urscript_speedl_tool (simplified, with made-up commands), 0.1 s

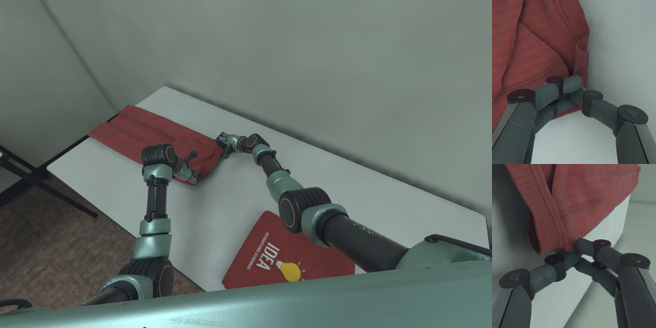R -111 660 586, -65 53 54, -47 -84 26, 0, tips 0 -4 141, 12 8 145, -12 7 144. L -210 665 408, 17 95 28, 66 10 -74, 0, tips 0 4 142, 12 1 142, -12 -5 143. Base. Head -6 54. Camera 710, 0 81 58, 100 0 0

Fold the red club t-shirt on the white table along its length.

right: speedl(in_tool([0.000, 0.000, 0.000, 0.00, 0.00, 0.00]), a=5)
right: rq_move(255)
right: set_thumb([0.000, 0.000, 0.000])
right: set_index([0.000, 0.000, 0.000])
right: set_middle([0.000, 0.000, 0.000])
left: speedl(in_tool([0.003, 0.001, -0.004, 0.00, 0.00, 0.00]), a=5)
left: rq_move(255)
left: set_thumb([0.000, 0.000, 0.000])
left: set_index([0.000, 0.000, 0.000])
left: set_middle([0.000, 0.000, 0.000])
set_base([0.000, 0.000, 0.00])
set_head([0.00, 0.00])
